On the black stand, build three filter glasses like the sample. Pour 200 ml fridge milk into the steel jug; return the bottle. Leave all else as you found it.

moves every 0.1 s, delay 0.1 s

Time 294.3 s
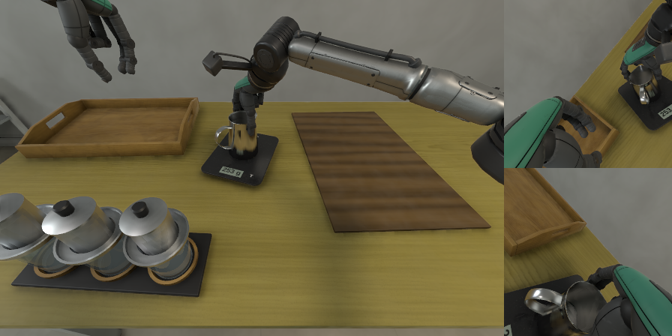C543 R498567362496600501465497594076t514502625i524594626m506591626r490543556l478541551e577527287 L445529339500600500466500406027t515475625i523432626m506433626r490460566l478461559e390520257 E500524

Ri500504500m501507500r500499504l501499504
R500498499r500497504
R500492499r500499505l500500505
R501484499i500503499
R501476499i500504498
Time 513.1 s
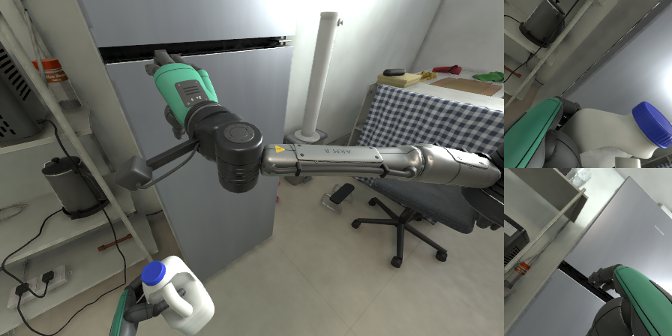C538 R464533337449547572473412538096t515488623i521606624m504606625r487607621l471604602e582537289 L456622299569517570572487432061t505495623i521420625m504418626r487414621l473411609e433589169 E500524

hold
hold
hold
Lm500516496r501504499
hold
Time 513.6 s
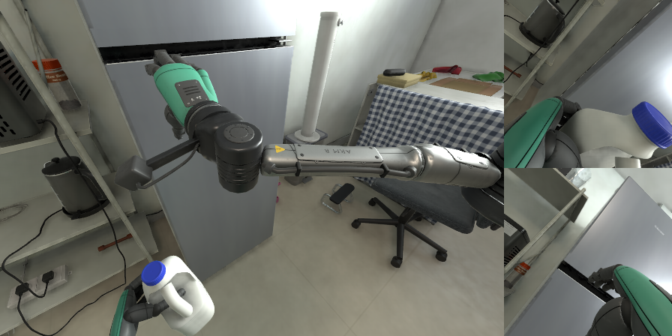C538 R464533337449547572473412538096t515488623i521606624m504606625r487607621l471604602e582537289 L456622299569517570572487432061t505495623i521420625m504418626r487414621l473411609e433589169 E500524

hold
R496499507501500501500
R490499516502500502500
R484499526504500503500
R480499533505500503500e476508506
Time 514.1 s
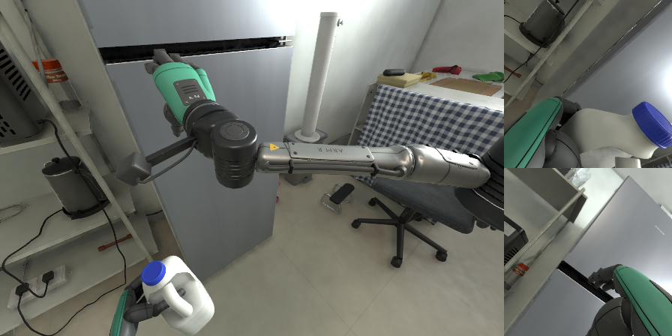C538 R462532340448545573474411537096t515488623i521606624m504606625r487607621l471604602e579538290 L456622299569517570572487432061t505495623i521420625m504418626r488414621l473411609e433589169 E500524

R478499536505500503500e472507506
R479499535505500504500e470509504
R483499528505500504500e474509502
R488499520
R494499510502500501500
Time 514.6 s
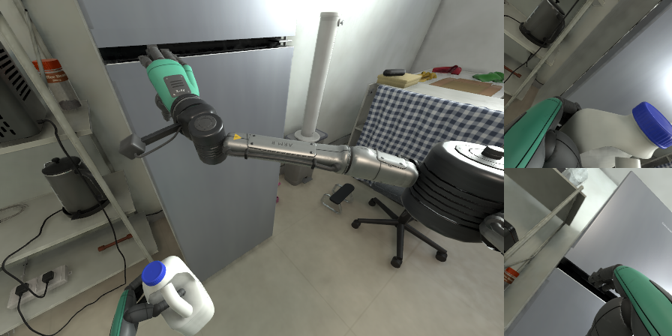C538 R451532359446535576479406529096t515488623i521606624m504606625r487607621l471604602e564543292 L456622299569517570572487432061t505495623i521420625m504418626r488414621l473411609e433589169 E500524

hold
hold
hold
R500499499
hold
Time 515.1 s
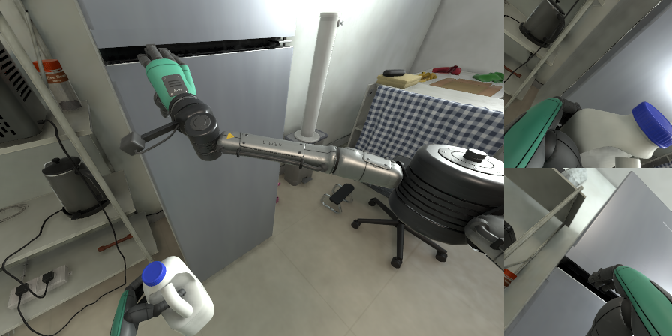C538 R450532361446534577480406528096t515488623i521606624m504606625r487607621l471604602e563543292 L456622299569517570572487432061t505495623i521420625m504418626r488414621l473411609e433589169 E500524

hold
hold
hold
R498499503
R495499508500500501500
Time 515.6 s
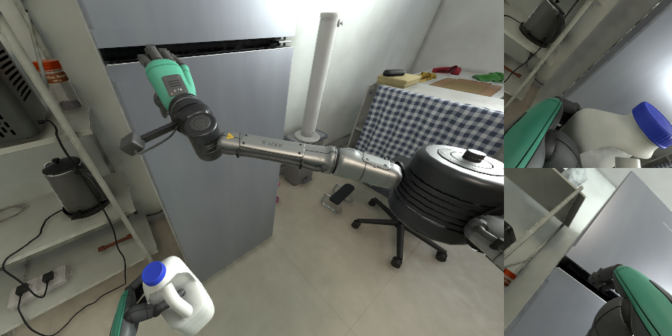C538 R449532361446534577480406528096t515488623i521606624m504606625r487607621l471604602e562543292 L456622299569517570572487432061t505495623i521420625m504418626r488414621l473411609e433589169 E500524

R492499510
R492500510
R493500509500501500500
R494499508499501500500
R494499508
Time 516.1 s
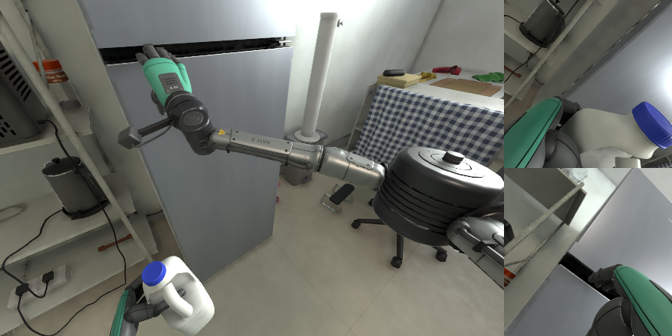C538 R445533367446534577481406528096t515488623i521606624m504606625r487607621l471604602e556544292 L456622299569517570572487432061t505495623i521420625m504418626r488414621l473411609e433589169 E500524

R494499508499500499500
R495500508
R495500507499500499500
R494500508 Lr500504500l501502500
R494499507e489495500
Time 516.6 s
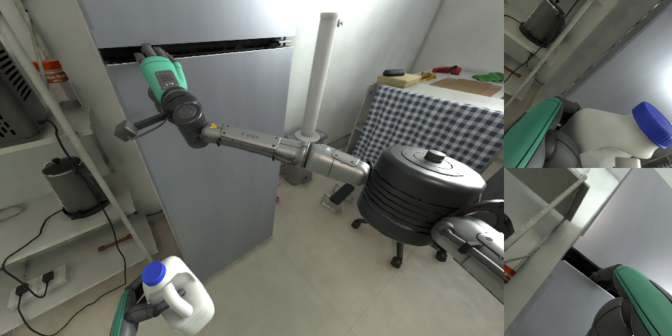C538 R442533372446537576479407530096t515488623i521606624m504606625r487607621l471604602e550543292 L456622299569517570572487432061t505495623i521420625m504418626r488414621l473411609e433589169 E500524

R497499504500500500500e495496500
Ll499503501
hold
Rm499503499
Rm499504499
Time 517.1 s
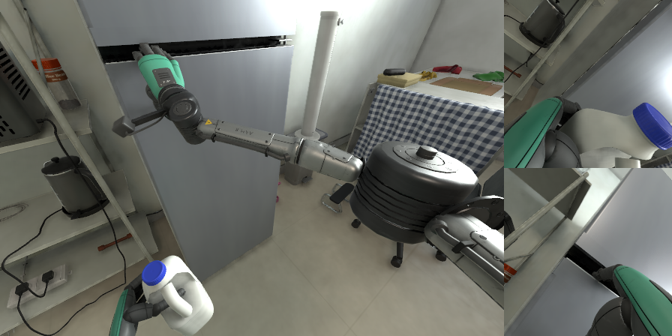C538 R441533373446537576479407530096t515488623i521606624m504604626r487607621l471604602e549542291 L456621299569517570572486432061t505495623i521420625m504418626r488414621l474411609e433589168 E500524

Rt500506501i500494501m499500499r500497500l500499501
R501498499498500498500t500512501i500487501m500494499r500492500l501495503 Lt514455492
R501497499497499497500t500515501i500484501m500489499r500488500l501492504
R501497499497499497500t500513500i500487500m500488500r500488500l501492504
R500498499497500498500t500512500i500502500m500488500r500488500l500492504
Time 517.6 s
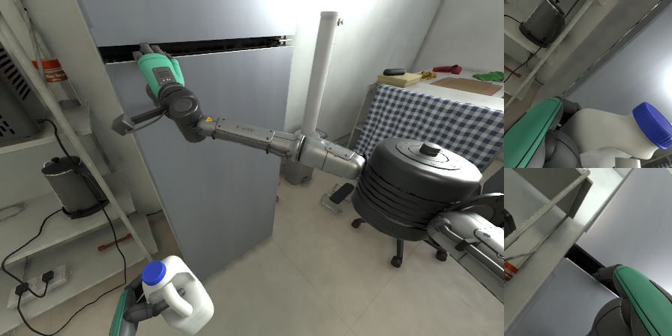C538 R441533373447539575477408532082t515499624i521594625m504597625r488599622l472600605e549541292 L456621299569517570572487432061t505495623i521420625m504418626r488414621l474412609e433589169 E500524

R500499499497500498500t500506500m500490500r500488500l500492503
R500499499497500498500t500505500m500495500r500495500l500490502
R501499499497500498500t500504500i500496500m500501500r500497500l500496501
R501500498497500498500t501515499i500489501m500499500r500498500l500496501
R501500498497500498500t502528496i499482501m500495499r500496500l500494502
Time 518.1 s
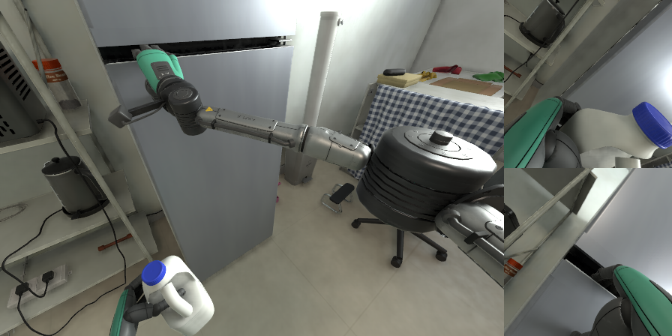C538 R441532373448545573474411537063t515511624i521594625m504585625r488586621l472592608e550536292 L456622299569517570572487432061t505495623i521420625m504418626r488414621l474412609e433589169 E500524

R501499498497500498500t503535491i499480500m500491498r500495500
R501500498497500498500t499489501i500493500m500500501r500498500l500495501
R501500498497500498500t499482501i500493499m500503501r500498500l500495501
R501501498498500499500t499476502i500493500m500505501l500495501
R502501497498500499500t500489500i500492500m500504500l501493501
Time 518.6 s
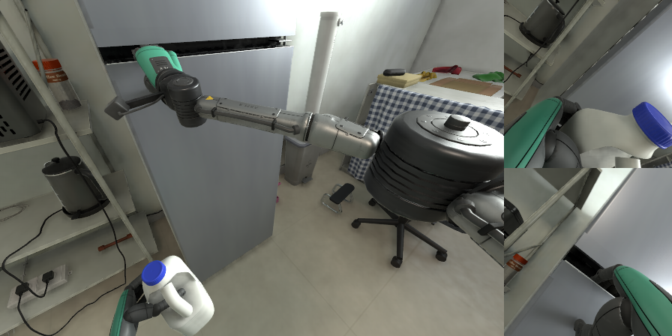C538 R442532372450551570470414541054t515514624i521587625m504580626r487584622l472591608e551532292 L456622299569517570572486432061t505495623i521420625m504418626r488414621l474412609e433589169 E500524

R502500497497500499500t500499500i500491500m500504500r500498500l501492501
R502500497497501499500t500504500i500490500m500504500l501490502
R502501497498501499500i500489500m500505500l501489502
Rt500502500i500489500l501488502
Ri500488500m500506499l501487502
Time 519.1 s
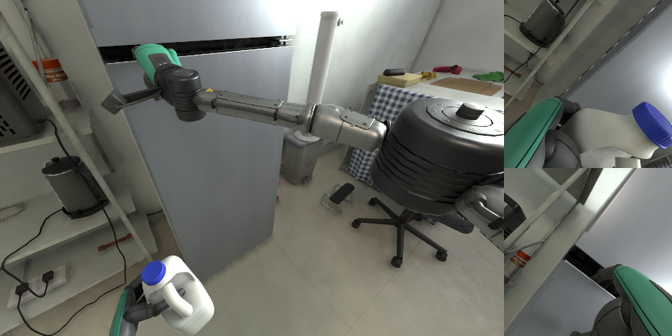C538 R442532371452555568468416544058t515511624i521586625m504580626r487584622l472590608e551530292 L456622299569517570572486432061t505495623i521420625m504418626r488414621l474412609e433589169 E500524

Ri500487500r500497500l501486502
Ri500487500l501485502
R502501496499500501500i500486500m500508499l501484502
R504501494499499501500i499486500
R505501492i499485500m500510500l500483502
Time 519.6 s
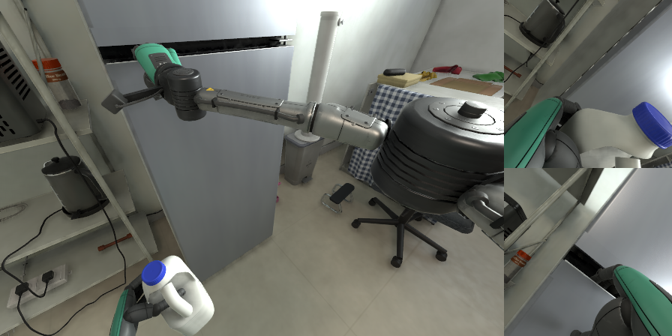C538 R443532371451555568467416544056t515511624i522586625m504579625r487583622l472590608e552529291 L456622299569517570572486432061t505495623i521420625m504418626r488414621l474412609e434589168 E500524

R506501491500499501500i499484500l500482502
R507502490500499501500m500511499l500481502
R508502489500499501500i500482499
R508503489500499502500i500482499m499508499l501480502
R508504490500499502500m499503500l500481502
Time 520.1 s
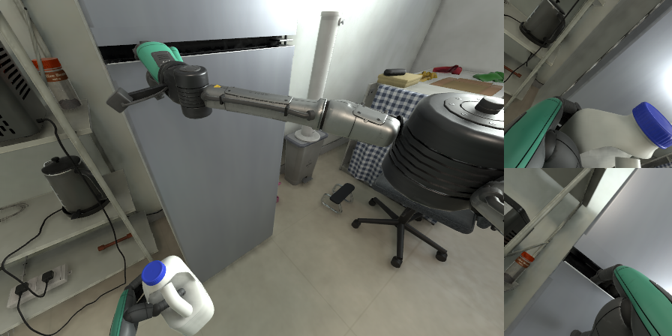C538 R444531369450556566465417543059t515511624i521583626m504587625r487582622l471587609e555528292 L456622299569517570572486432061t505495623i521420625m504418626r488414621l474412609e434589168 E500524

R507506492500499501500m500495501r500501500
R507506494499499501500i500496499m500493501r500502500
R506506495499498501500i500501500m501493501e511502500
R507506494500498502500t501503500i500504500m500496500l501492500e512503500 Lt515455492r499504500l499502501
R511505491500497502500i500506501l501493500e516507500
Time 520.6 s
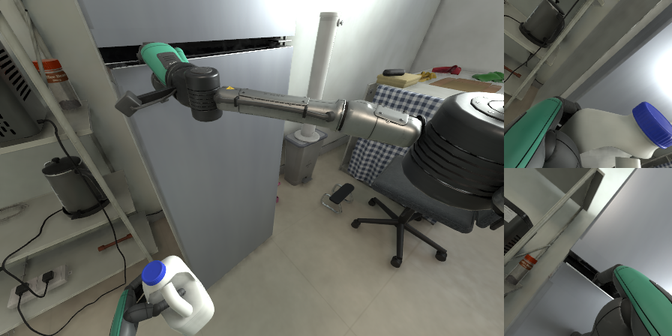C538 R448531365447556564463417542053t514509624i521570624m504583625r487583622l470578610e563528292 L456622299569517570572487432061t505495623i521420625m504418626r488414621l473412609e433589169 E500524

R515505487500496502500t501503501i500507501l501494500e523509499
R519503484500494502500t501503501i500507501 Lt513455492l500501500
R523503482500493503500i500506500l501494500
R527502479500492503500i500504500
R532501477501490503500i500503500l501494501
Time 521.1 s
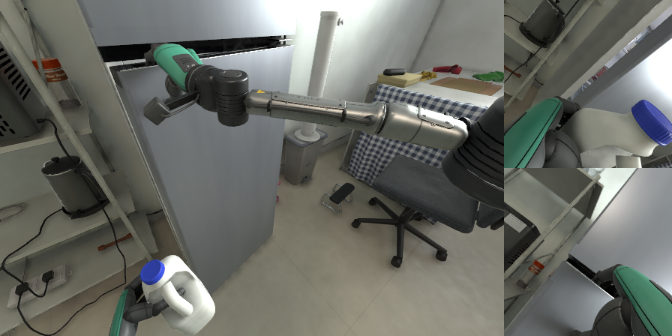C538 R457531357440554558460416537055t515511625i521580625m504582625r487583622l471581610e578530290 L456621299569517570572487432061t507495624i521420625m504418626r487415621l473411609e433589169 E500524

R536500476501489503500t501502500
R539499476501489503500l501494501
R541499477501489502500l501495500 Lt511455492r500504500
R542499478500489502500l501496500
R542498480499489500500t500504499l501497500
